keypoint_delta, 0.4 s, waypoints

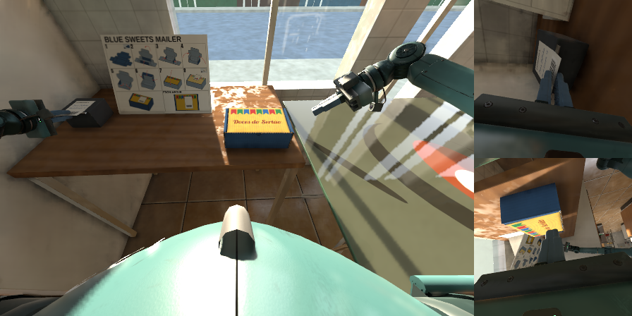R 245 268 429, -76 65 1, -1 1 -100, 0. L -625 329 499, -1 43 90, 1 90 -43, 7. Base. Head 0 49. Camera 414, 0 75 66, 100 0 0

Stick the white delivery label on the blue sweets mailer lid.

R500501500499498500499498500 L500501500500493503500506497 B501500500
